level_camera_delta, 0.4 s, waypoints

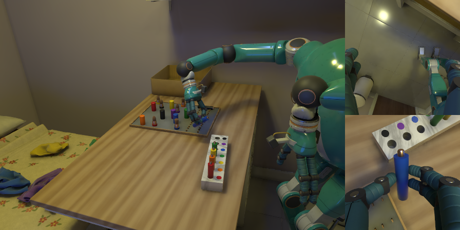R 98 527 1027, 26 83 -49, -68 -21 -70, 15, tips 0 -17 145, 12 15 146, -12 15 147. L 290 456 544, 0 100 0, -8 0 100, 126, tips 0 75 145, 12 -74 147, -12 -74 147. Camera 1411, -2 44 90, 100 4 0

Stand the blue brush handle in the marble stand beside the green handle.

R519486440465522467485t500510497i500493498m500490496 L500500500
